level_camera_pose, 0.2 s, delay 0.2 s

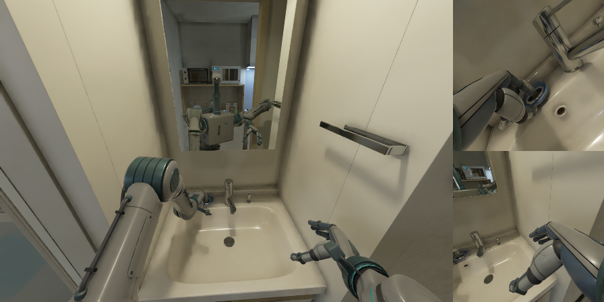R 208 380 264, -43 72 55, 70 -12 71, 93, tips 15 -10 122, 21 103 119, 4 105 123, -13 105 119, -28 101 98. L -132 614 626, 5 93 36, -12 37 -92, 1, tips 15 -36 123, 22 -74 123, 5 -30 84, -8 -26 81, -16 -28 72. Camera 651, 0 42 91, 100 0 0
R552595316457572555570488571093t500500500i500500500m500500500r500500500l500500500 L467653407505593536488537408001t500500500i500500500m500500500r500500500l500500500

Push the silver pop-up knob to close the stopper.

L467652404505593536488537408000t499494498i500499500m500502500r500501497l501499501
